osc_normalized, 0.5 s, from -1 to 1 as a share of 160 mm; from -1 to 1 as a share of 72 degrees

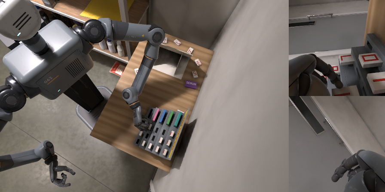R 420 -368 116, 87 44 -21, 47 -87 14, 23, tips 16 19 123, 26 74 125, 6 44 75, -13 40 67. L 529 126 114, 82 27 -51, -42 88 -22, 13, tips 17 -26 123, 25 -66 124, 6 -45 64, -14 -43 56. Base. Camera 614 0 1145, -21 22 -95, 72 69 0

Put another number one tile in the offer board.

[0.000, 0.000, 0.000, 0.000, 0.000, 0.000, 0.51, 0.000, 0.000, 0.000, 0.000, 0.000, 0.000, 0.000, 0.000, 0.000, 0.000, 0.000, 0.000, 0.018, 0.006, -0.035, -0.002, -0.002, -0.001, 1.00, 0.000, 0.000, 0.000, 0.000, 0.000, 0.000, 0.000, 0.000, 0.000, 0.000, 0.000, 0.000, 0.000, 0.000, 0.000]
